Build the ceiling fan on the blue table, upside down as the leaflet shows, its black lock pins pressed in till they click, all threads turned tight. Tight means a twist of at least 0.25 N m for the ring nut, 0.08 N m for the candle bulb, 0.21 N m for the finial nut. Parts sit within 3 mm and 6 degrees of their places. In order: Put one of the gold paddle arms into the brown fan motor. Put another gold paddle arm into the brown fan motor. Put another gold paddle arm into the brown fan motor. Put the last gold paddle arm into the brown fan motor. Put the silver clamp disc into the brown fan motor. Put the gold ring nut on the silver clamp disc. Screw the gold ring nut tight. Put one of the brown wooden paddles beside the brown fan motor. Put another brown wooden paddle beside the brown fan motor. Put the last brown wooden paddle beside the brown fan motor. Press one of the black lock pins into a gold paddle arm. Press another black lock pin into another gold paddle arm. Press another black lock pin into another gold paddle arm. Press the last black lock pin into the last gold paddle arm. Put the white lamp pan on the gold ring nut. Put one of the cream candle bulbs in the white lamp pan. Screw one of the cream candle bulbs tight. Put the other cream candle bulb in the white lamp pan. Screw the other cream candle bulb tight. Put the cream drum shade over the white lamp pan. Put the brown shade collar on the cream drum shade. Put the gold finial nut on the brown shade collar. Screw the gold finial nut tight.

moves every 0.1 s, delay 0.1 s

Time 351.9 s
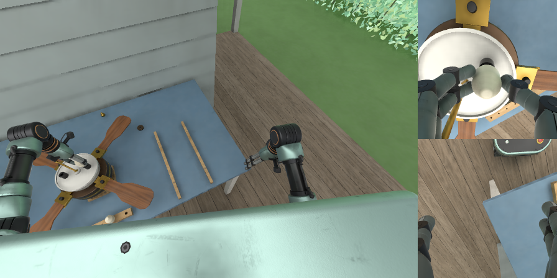C561 R561669316500600500401500490126t500425646i512574647m488574647e574630240 L358672319500600500596500473030t500525646i512479647m488478647e386607245

L501499499500522500500t500486495i500508497m500508497
L501499498500540500500t500485495i500510497m500510497
L501499498500549500500i500510497m500510497
L500499499500550500500i500511497m500511497
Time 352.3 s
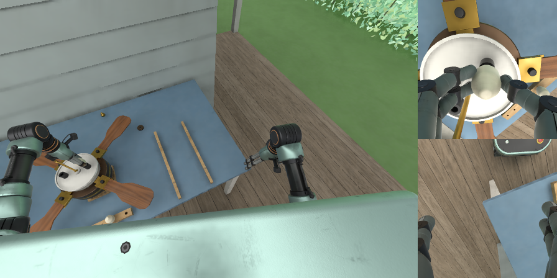C561 R561669316500600500401500490126t500425646i512574647m488574647e574630240 L358672319500600500577500436026t500522645i512479646m488479646e386607245

L500499499500551500500
L500499499500551501500t500486495
L500499499500551501500
L500499499500551500500
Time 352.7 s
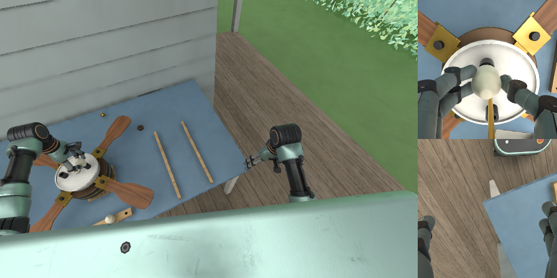C561 R561669316500600500401500490126t500425646i512574647m488574647e574630240 L358672319499600500512500401026t500522645i512480646m488479646e386607245

L500499499500551500500
L500498499500547500500
L501498499500529500500
L501499500500510500500
